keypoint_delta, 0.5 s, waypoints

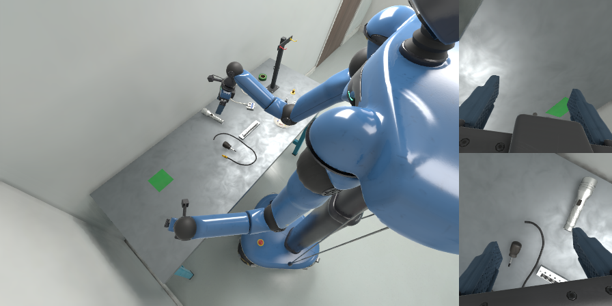R -40 821 821, -33 95 1, 5 1 100, 94. L -198 945 232, -29 92 26, -94 -33 13, 94. Base. Camera 1074, 1 84 54, 100 -2 0

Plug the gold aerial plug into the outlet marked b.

R586557584493500513509500502 L494504583570507574462505415 B500500500
